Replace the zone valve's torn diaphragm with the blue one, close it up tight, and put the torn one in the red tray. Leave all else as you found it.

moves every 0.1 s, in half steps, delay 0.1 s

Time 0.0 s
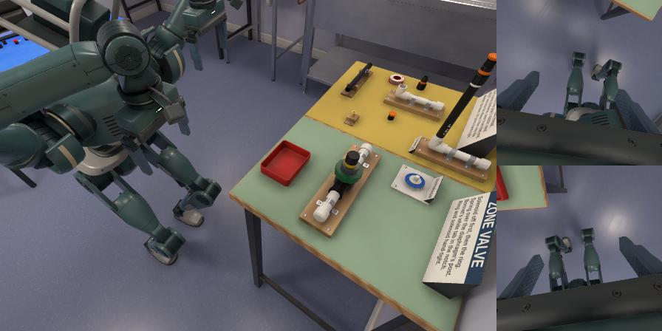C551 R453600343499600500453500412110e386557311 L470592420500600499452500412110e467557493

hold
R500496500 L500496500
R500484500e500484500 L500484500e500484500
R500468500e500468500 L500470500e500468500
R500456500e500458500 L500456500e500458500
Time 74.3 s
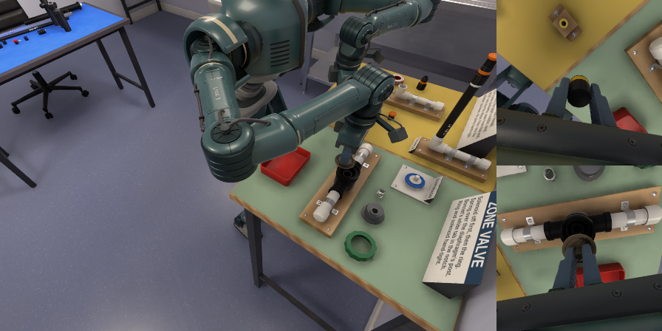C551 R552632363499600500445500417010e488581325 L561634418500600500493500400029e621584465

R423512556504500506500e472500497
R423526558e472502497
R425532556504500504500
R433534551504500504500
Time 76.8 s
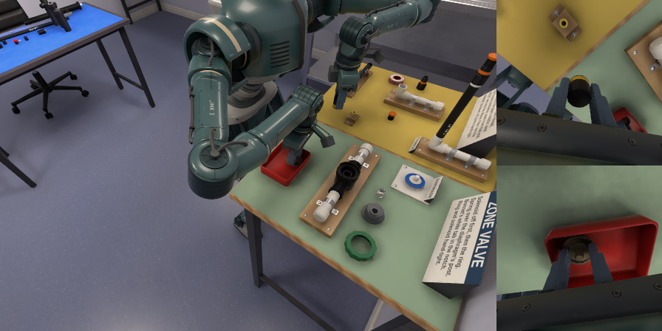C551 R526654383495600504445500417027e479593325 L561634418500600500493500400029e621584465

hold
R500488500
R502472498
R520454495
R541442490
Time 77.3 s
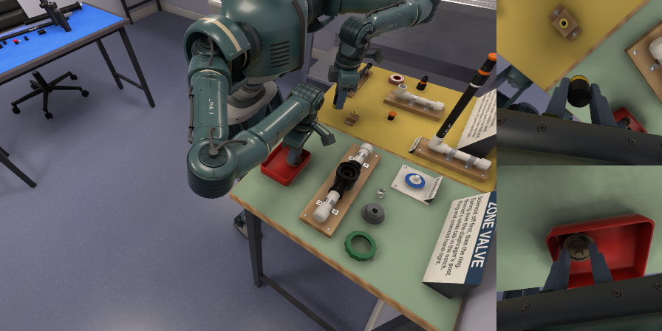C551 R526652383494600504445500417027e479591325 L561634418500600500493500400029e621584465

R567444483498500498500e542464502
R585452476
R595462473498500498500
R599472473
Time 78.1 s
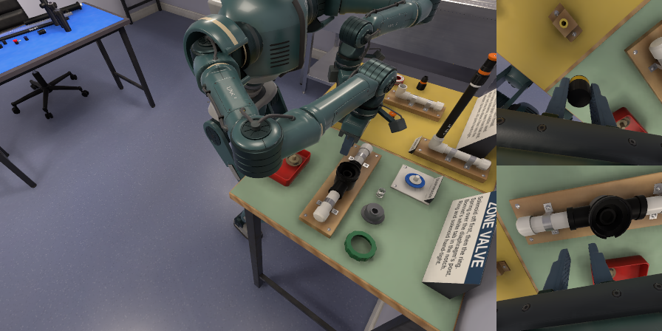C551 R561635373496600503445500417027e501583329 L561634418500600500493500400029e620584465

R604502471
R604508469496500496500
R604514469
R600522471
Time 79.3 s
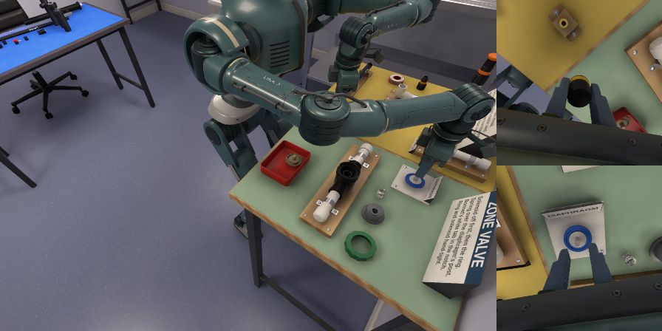C551 R605645361500600500445500417027e531587350 L561634418500600500493500400029e621584465

R502510500
R504522500
R504532500
R502536500
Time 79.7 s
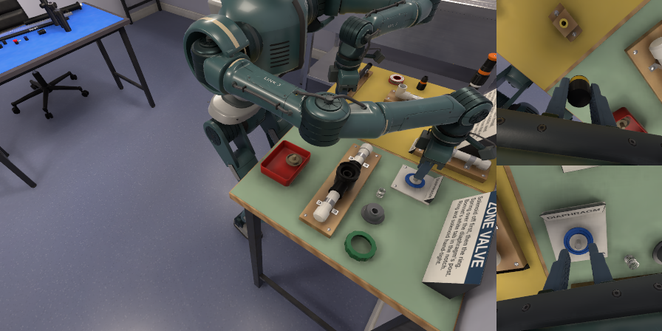C551 R606648361500600500444500417027e532588350 L561634418500600500493500400029e621584465

R500530500
R500520500
R500512500
hold
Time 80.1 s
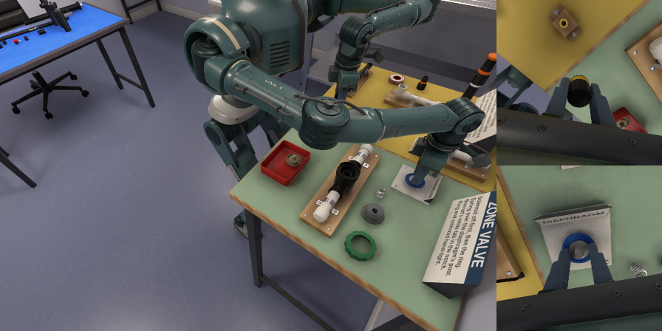C551 R606654361500600500445500417027e532591351 L561634418500600500493500400029e621584465

hold
R500498500500500500472
hold
hold
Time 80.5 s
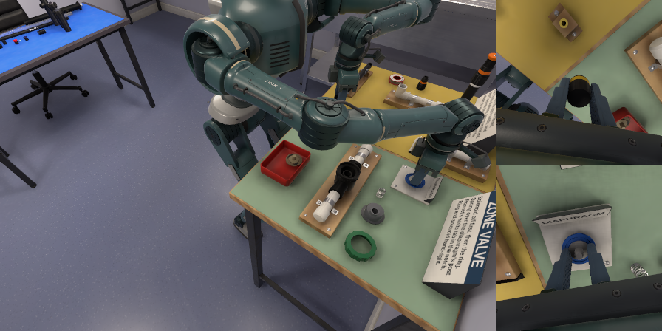C551 R606654361500600500445500417019e532592351 L561634418500600500493500400029e621584465

R500500500
hold
hold
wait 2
R500488500
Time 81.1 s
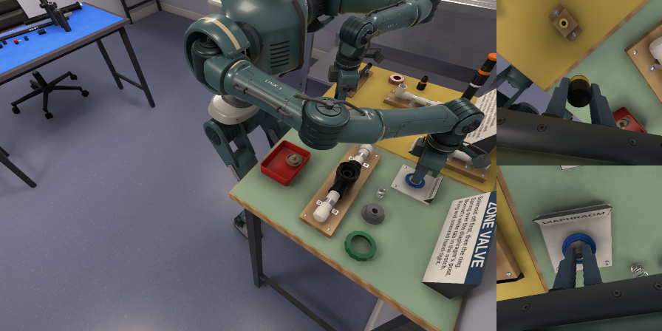C551 R606654361500600500445500417010e532592351 L561634418500600500493500400029e621584465

R496474500
R478456499
R458444498
R434440497
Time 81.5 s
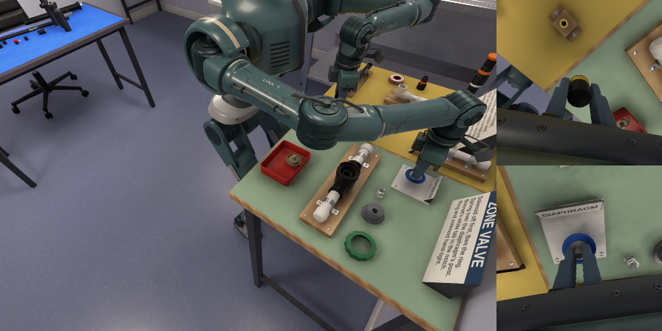C551 R603647361500600500445500417010e530589349 L561634418500600500493500400029e621584465

R416446498
R406454497e425470444
R400462497
R396470499
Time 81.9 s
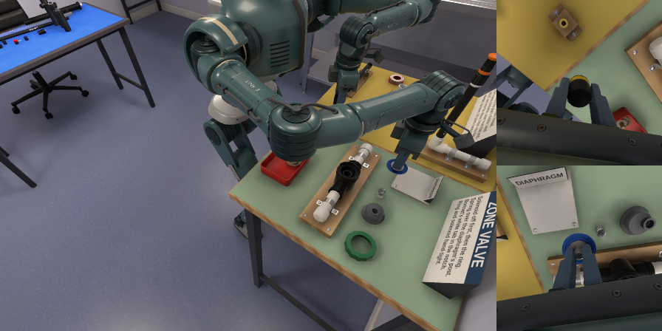C551 R585636360501600499445500417010e516582337 L561634418500600500493500400029e621584465

R398476497
R406486497
R416496498
R442506499
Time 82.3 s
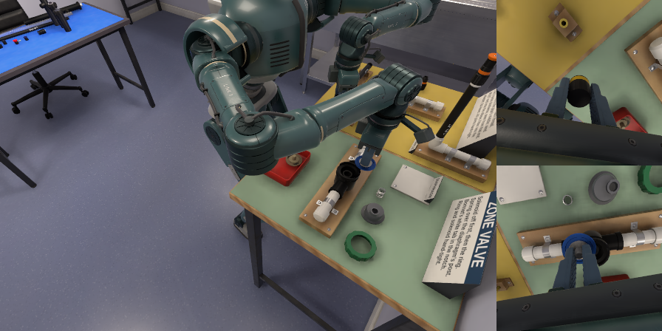C551 R564631360501600500445500417010e498580328 L561634418500600500493500400029e621584465

R468512498
R488510499
hold
hold
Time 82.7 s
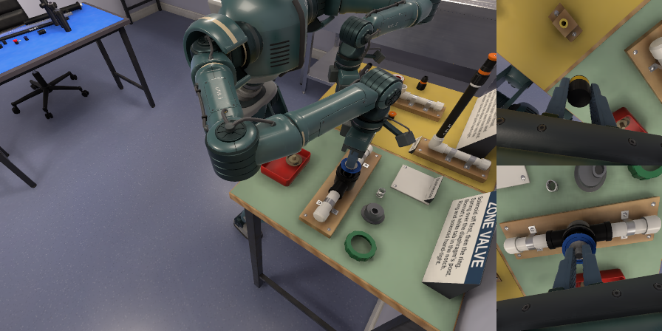C551 R557633359500600500445500417010e490581326 L561634418500600500493500400029e621584465

R500500500502500500500
R500504500506500496500
R500508500510500493500
R498510498510500493500
R500510498508500492500
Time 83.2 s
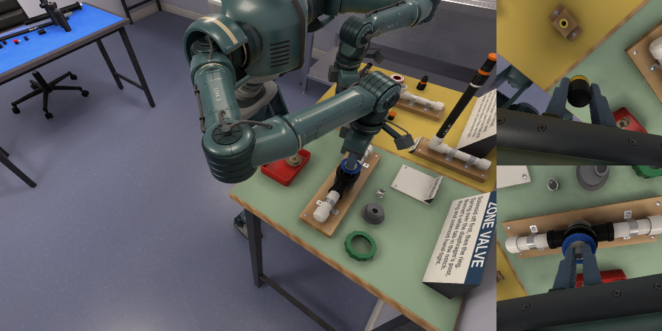C551 R557634360502600504445505417010e488582325 L561634418500600500493500400029e621584465

R500510500508500494500
R500510500506500496500
R500510500
R500510500
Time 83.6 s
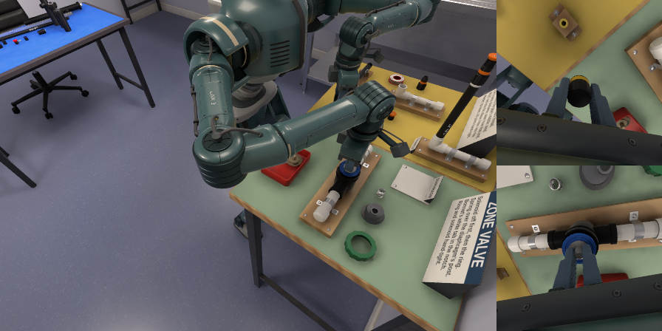C551 R557636359507599510445512417010e484584325 L561634418500600500493500400029e621584465

R500508500
R500506500
R500504500498500502500
R500504500494500504500
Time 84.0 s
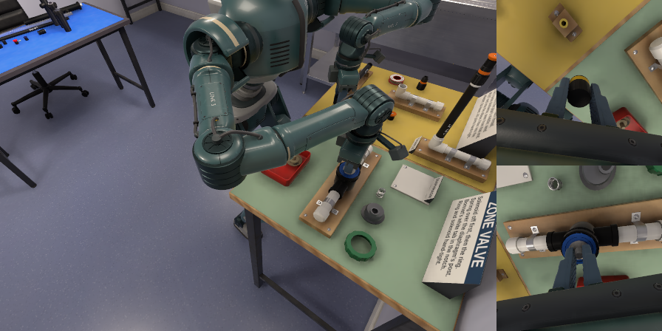C551 R557638359507599510445512417010e484585325 L561634418500600500493500400029e621584465

R500504500492500506500
R500504500490500505500
R500504500490500505500
R500504500492500506500
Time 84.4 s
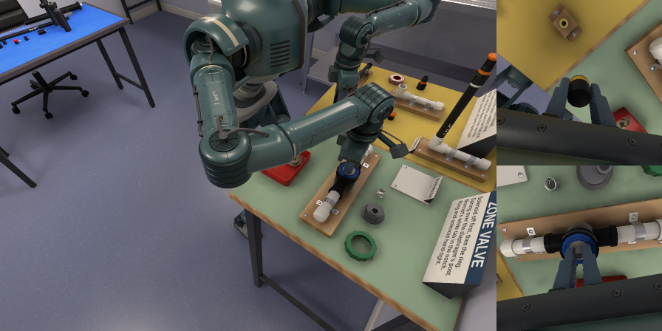C551 R557639359503600505445506417010e487585325 L561634418500600500493500400029e621584465

R500504500496500506500
R500504500
hold
R500502500
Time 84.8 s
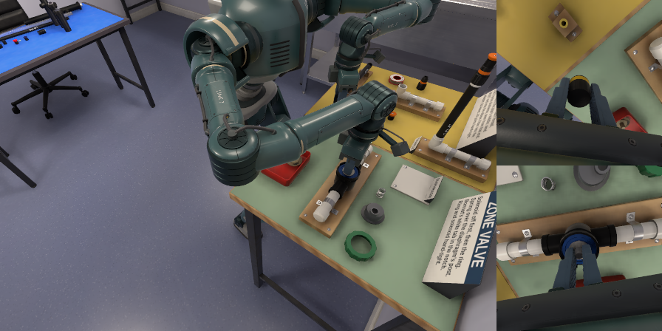C551 R557640359500600500445500417010e490584326 L561634418500600500493500400029e621584465

R500502500500500500517
hold
hold
hold
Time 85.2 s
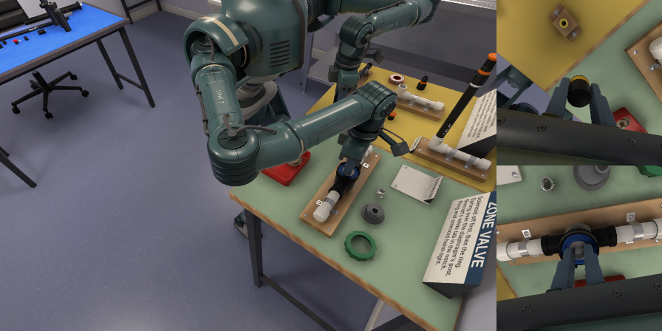C551 R557640359500600500444500417019e490584326 L561634418500600500493500400029e621584465

hold
hold
R500490500
R502480498
R512470497
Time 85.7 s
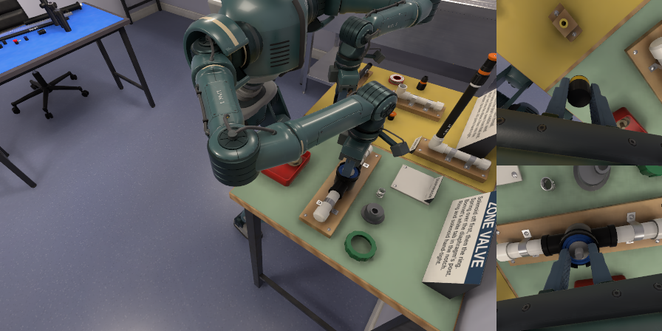C551 R557640359500600500444500417028e490584326 L561634418500600500493500400029e621584465

R524472493
R545486486
R563504479500500500506
R573524478
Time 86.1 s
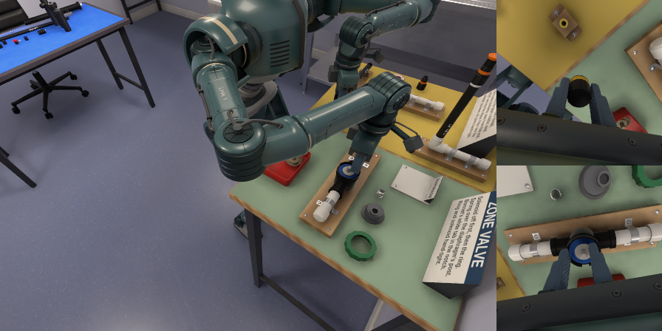C551 R563634358500600500444500417027e494582327 L561634418500600500493500400029e621584465

R573538478
R559548481
R543550486
R522540491
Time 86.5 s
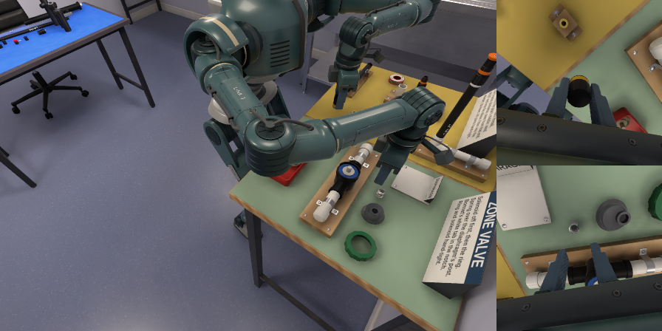C551 R577641353499600501444500417033e506585331 L561634418500600500493500400029e621584465

R510526497498500498500
R502514498
hold
hold
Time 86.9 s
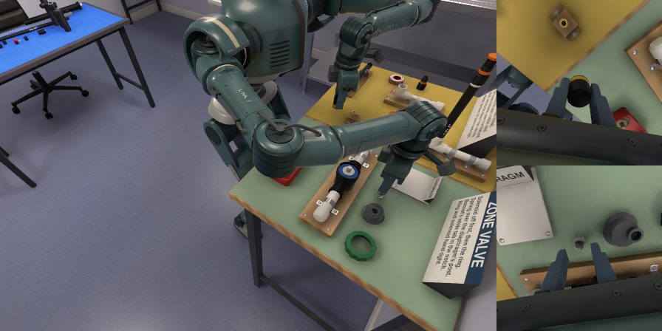C551 R581648352500600500445500417033e508588332 L561634418500600500493500400029e621584465

hold
R500510500
R500522500e500502500
R500532500
R500534500
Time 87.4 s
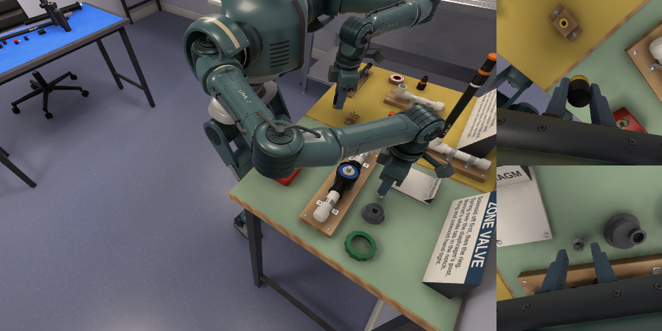C551 R581650352500600500445500417033e508589332 L561634418500600500493500400029e621584465

R500532500
R500522500
R500512500
hold
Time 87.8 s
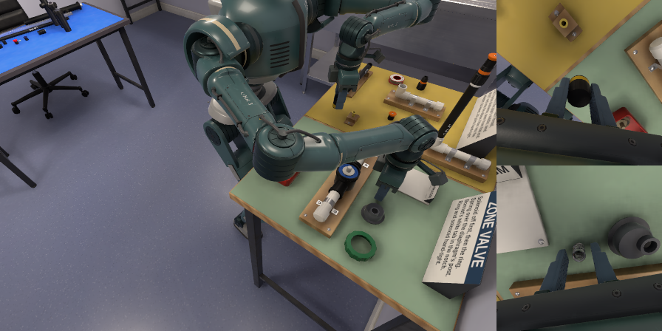C551 R581657352500600500445500417033e509592333 L561634418500600500493500400029e621584465

hold
R500498500500500500477
hold
hold
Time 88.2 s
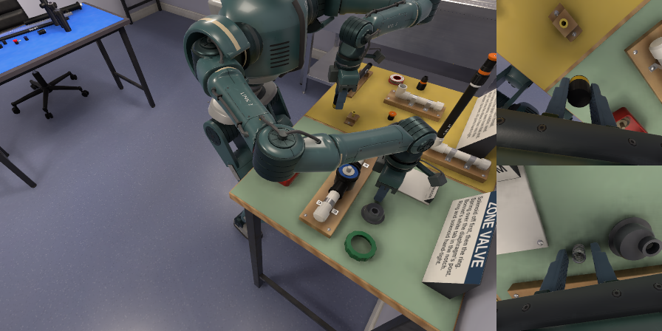C551 R581657352500600500445500417030e508592333 L561634418500600500493500400029e621584465

hold
hold
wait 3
R500490500
R500478500
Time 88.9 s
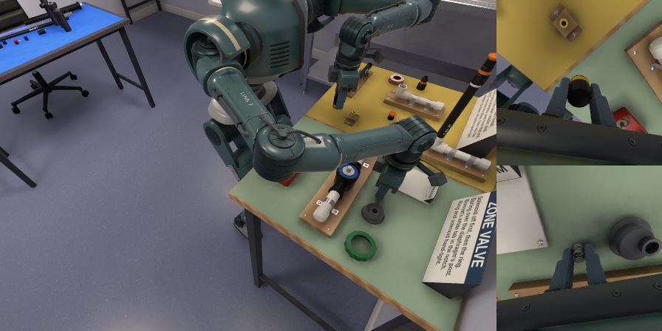C551 R581657352500600500445500417017e509592333 L561634418500600500493500400029e621584465

R496456502
R492438504
R480424507
R463420512
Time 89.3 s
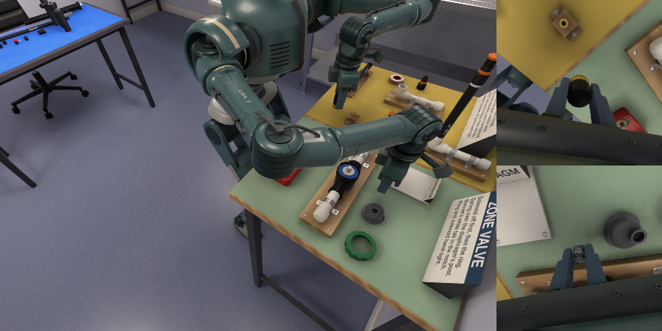C551 R580648352500600500445500417017e507588332 L561634418500600500493500400029e621584465

R443428517
R431444523
R429468524
R433486521
